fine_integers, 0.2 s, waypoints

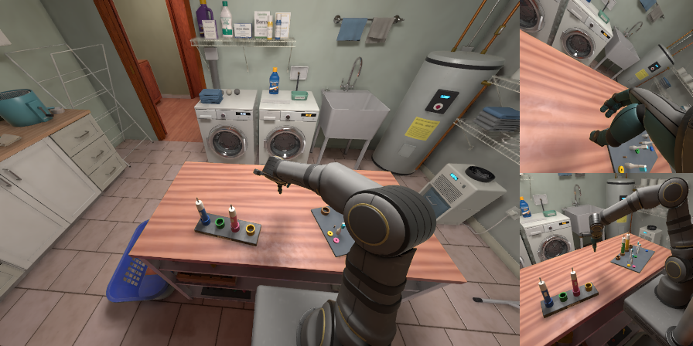R 509 110 187, -1 1 -100, 85 -53 -1, 35, tips 13 16 105, 20 63 105, 6 63 105. Base. Camera 22 166 724, 73 6 -68, 9 -100 0
50926,11018,18666,-27439,-15113,36,3483,1262,1569,10469,2038,6323,10520,576,6302,10533,0,0,0

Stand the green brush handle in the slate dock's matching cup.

53624,3226,19666,-29037,-12025,6,3494,1291,1711,10479,2035,6333,10519,573,6309,10529,-1,-5,0
